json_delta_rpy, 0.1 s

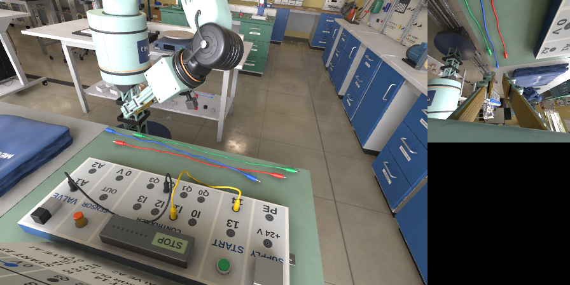R 447 -645 933, -76 11 -65, -26 -95 15, 24. Camera 808 -1166 1279, -15 78 -61, 97 25 8

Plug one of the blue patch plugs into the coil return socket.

{"arm": {"position": {"x": -4.8, "y": 3.3, "z": -8.7}, "rotation": {"roll": 2.5, "pitch": 0.8, "yaw": 2.4}}}
